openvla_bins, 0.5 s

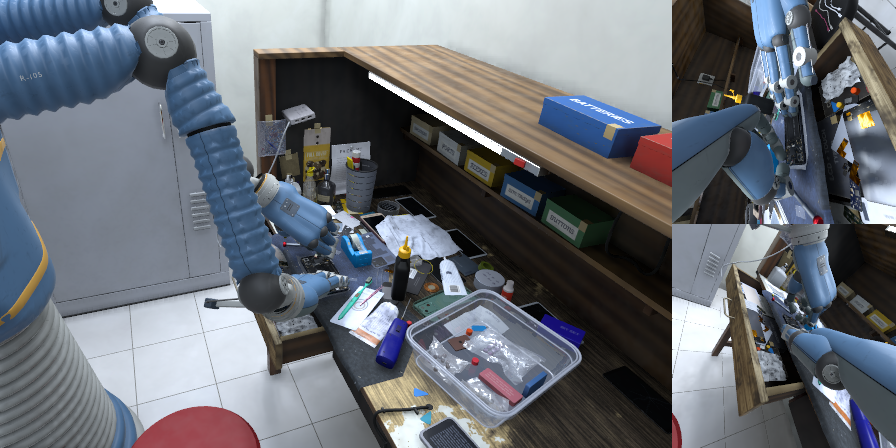R -73 255 1095, 13 81 57, 30 -58 76, 47, tips 92 165 119, 47 232 152, 8 245 162, -30 231 155. L -49 67 1298, 30 44 85, -82 -34 47, 0, tips 30 -58 176, 33 -93 179, 11 -70 120, -19 -65 106. Camera 1515, 6 -86 -51

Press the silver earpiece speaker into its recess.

128 128 128 128 128 128 76 128 128 128 128 128 128 128 128 129 128 128 128 127 131 132 123 112 121 0 128 128 128 128 128 128 128 128 128 128 128 128
